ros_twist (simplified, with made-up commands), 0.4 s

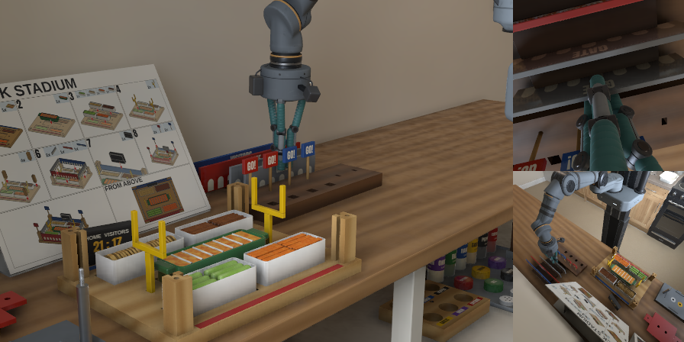R 695 28 57, 4 0 -100, 52 -85 2, 11. Base. Camera -335 1132 456, 68 -68 -27, -71 -71 0

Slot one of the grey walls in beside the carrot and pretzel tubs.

twist: {linear: {x: -0.015, y: 0.015, z: 0.184}, angular: {x: 0.00, y: -0.01, z: -0.09}}
gripper: {position: 0.008}
cmd_vel: {linear: {x: 0.000, y: 0.000}, angular: {z: 0.000}}
